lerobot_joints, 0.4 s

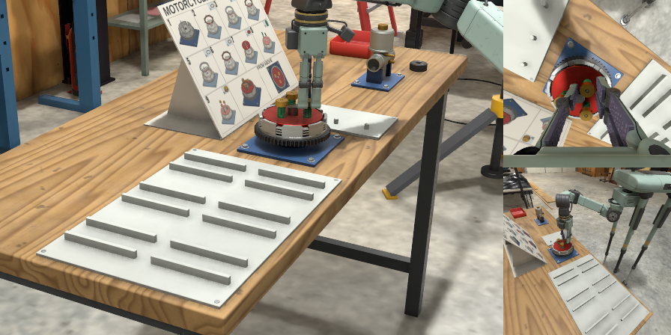R joints 27 104 -74 103 -72 102 -155, 647 209 105, 0 0 -100, -82 58 0, 30. Torso joints 618. Base. Camera -447 1326 626, 69 -61 -40, -66 -75 2
{"j1.pos": 27.1, "j2.pos": 104.4, "j3.pos": -74.2, "j4.pos": 102.5, "j5.pos": -72.0, "j6.pos": 102.1, "j7.pos": -155.4, "grip.pos": 25, "t1.pos": 617.8, "forward.pos": 0.0, "left.pos": 0.0, "turn_left.pos": 0.0}

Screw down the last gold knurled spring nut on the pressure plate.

{"j1.pos": 27.0, "j2.pos": 103.5, "j3.pos": -73.6, "j4.pos": 102.6, "j5.pos": -72.7, "j6.pos": 102.7, "j7.pos": -162.1, "grip.pos": 0, "t1.pos": 617.8, "forward.pos": 0.0, "left.pos": 0.0, "turn_left.pos": 0.0}
